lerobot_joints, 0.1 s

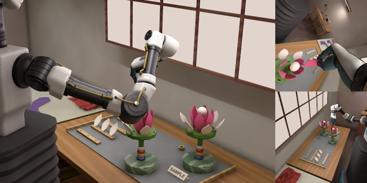R joints 40 57 101 111 -107 -66, 434 -340 398, 26 18 -95, -17 98 13, 0, tips 15 37 125, 24 51 126, 7 50 125, -10 41 61, -22 40 55. Torso joints 430. Base. Camera -991 -1068 915, 84 43 -33, 46 -89 1
{"j1.pos": 39.9, "j2.pos": 56.5, "j3.pos": 100.9, "j4.pos": 110.7, "j5.pos": -106.9, "j6.pos": -66.3, "grip.pos": 0, "thumb_x.pos": 15.1, "thumb_y.pos": 36.8, "thumb_z.pos": 124.5, "index_x.pos": 23.5, "index_y.pos": 50.5, "index_z.pos": 125.6, "middle_x.pos": 6.7, "middle_y.pos": 49.9, "middle_z.pos": 125.4, "ring_x.pos": -9.7, "ring_y.pos": 41.0, "ring_z.pos": 60.6, "little_x.pos": -21.5, "little_y.pos": 39.9, "little_z.pos": 54.6, "t1.pos": 429.8, "forward.pos": 0.0, "left.pos": 0.0, "turn_left.pos": 0.0}

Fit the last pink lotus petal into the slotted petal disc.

{"j1.pos": 32.8, "j2.pos": 60.5, "j3.pos": 103.2, "j4.pos": 121.2, "j5.pos": -106.3, "j6.pos": -77.0, "grip.pos": 0, "thumb_x.pos": 16.1, "thumb_y.pos": 42.9, "thumb_z.pos": 123.5, "index_x.pos": 23.0, "index_y.pos": 47.1, "index_z.pos": 124.6, "middle_x.pos": 5.9, "middle_y.pos": 46.2, "middle_z.pos": 123.9, "ring_x.pos": -9.8, "ring_y.pos": 41.1, "ring_z.pos": 60.5, "little_x.pos": -21.3, "little_y.pos": 39.9, "little_z.pos": 54.5, "t1.pos": 429.8, "forward.pos": -0.1, "left.pos": 0.0, "turn_left.pos": 0.0}
